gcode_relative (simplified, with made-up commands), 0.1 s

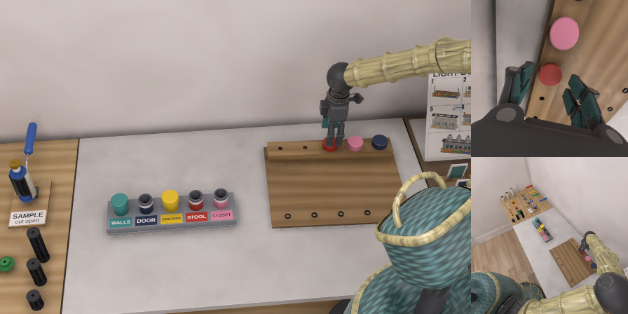R 734 -421 105, 1 1 -100, -84 54 0, 66. Base. Camera -207 633 1551, 54 -39 -75, -59 -81 0

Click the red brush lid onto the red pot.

G91 G1 X-0.8 Y0.0 Z-7.8
